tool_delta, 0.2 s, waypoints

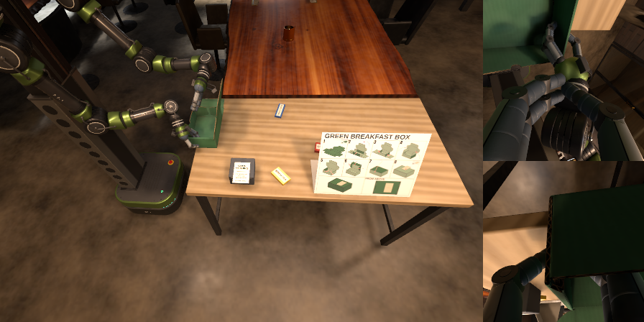R -313 986 804, 45 89 -3, 9 -1 100, 4, tips 0 -12 143, 12 8 143, -12 9 145. L -299 808 894, -39 75 -53, 7 -55 -83, 0, tips 0 6 146, 12 -6 147, -12 -5 147. Base. Camera 1817, -6 82 56, 100 7 0

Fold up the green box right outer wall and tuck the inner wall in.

R503499503500501500496t500514494i500485491m500486494 L510523509508509521500t500490495i500506497m500508496 B500500500
